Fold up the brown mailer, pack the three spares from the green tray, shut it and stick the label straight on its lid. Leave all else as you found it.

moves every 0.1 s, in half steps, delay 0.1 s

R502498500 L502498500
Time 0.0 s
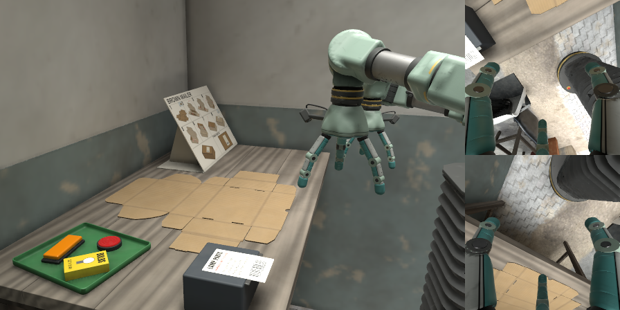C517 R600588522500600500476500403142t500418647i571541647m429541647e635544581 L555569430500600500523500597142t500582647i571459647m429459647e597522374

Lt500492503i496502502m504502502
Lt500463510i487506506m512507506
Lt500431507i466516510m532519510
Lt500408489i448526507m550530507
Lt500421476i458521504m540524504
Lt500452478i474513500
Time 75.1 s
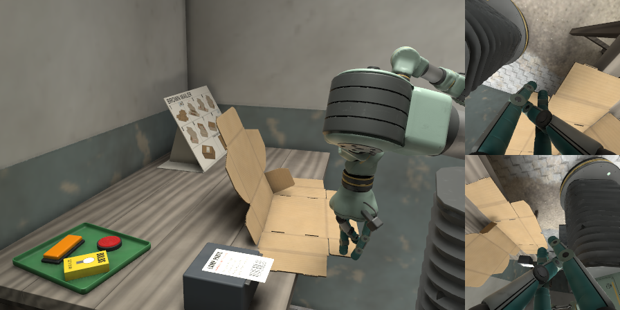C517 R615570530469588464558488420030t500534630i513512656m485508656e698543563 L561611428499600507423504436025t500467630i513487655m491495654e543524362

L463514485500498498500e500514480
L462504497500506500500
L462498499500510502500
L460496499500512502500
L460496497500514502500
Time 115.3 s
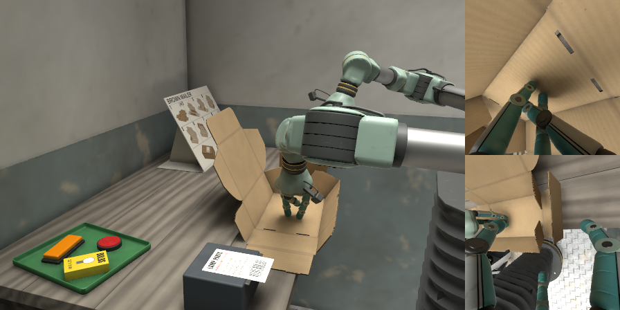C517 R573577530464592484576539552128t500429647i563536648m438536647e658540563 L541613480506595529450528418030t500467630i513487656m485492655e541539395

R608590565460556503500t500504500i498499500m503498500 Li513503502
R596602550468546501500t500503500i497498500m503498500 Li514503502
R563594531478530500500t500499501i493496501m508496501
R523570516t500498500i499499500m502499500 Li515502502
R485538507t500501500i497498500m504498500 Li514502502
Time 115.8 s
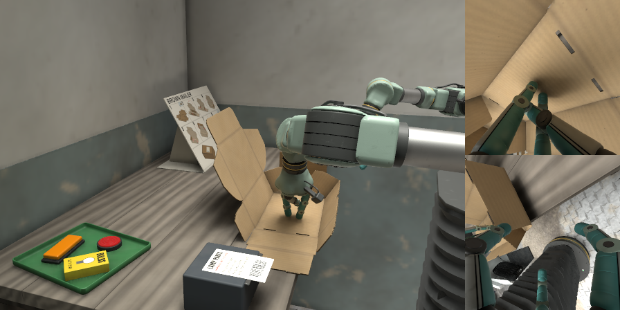C517 R593595541455586476587549510111t500436647i555532647m445531647e688551565 L541613481506596529450528418029t500467630i512488656m485492655e541539395

R460516505t500512500i488493500m512493500 Li515502502
R448504502t500502500i499500500m501500500 Li514503501
R444500503i503502500m495503500
R458498501i507504499 Li514502501
R476498500 Li512503501
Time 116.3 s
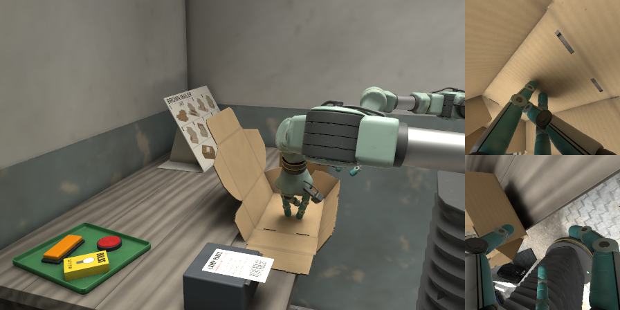C517 R587600543454585475587549507102t500439647i550529648m451529647e683554565 L541613481506596529450528418030t500467630i513488655m485492655e541539395

R492498499i502501499 Li511504501
hold
Li510505502
Li511504502
Li510504502
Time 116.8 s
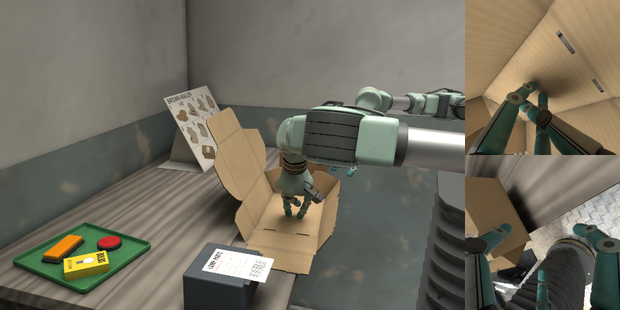C517 R584600543454585476587549507110t500437647i555531646m445532647e680555565 L542613481506596529450528418029t500467630i513488654m485492655e541539395

hold
R496498498
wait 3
Li511504502
hold
hold
R495500482 Li510504502
R491500467
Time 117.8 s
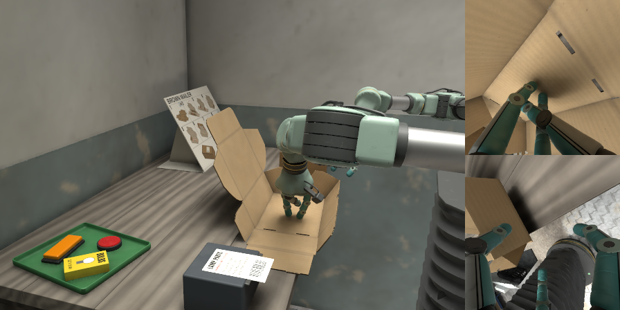C517 R583600543454585476587549507110t500437647i555531646m445532647e680555565 L542613481506596529450528418029t500467630i513488655m485492655e541539395

R486498453502500500500 Li511503502
R486492451504500500500 Li512503502
R486486453508502499500
R486482451510502501500 Li512503502
R486484451512504501500 Li514502502
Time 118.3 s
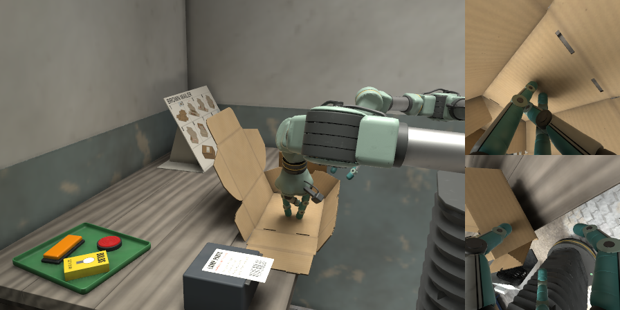C517 R581599535454586477587549508110t500437647i555531646m445532647e676555565 L541613481506596529450528418029t500467630i512488656m485492655e541539395

R484488449512502501500 Li513502502
R484490449514504501500 Li514502502
R484492449516504501500t500501499 Li514501502
R486498447528506502500 Li514502502
R486502449536508501500 Li515501502
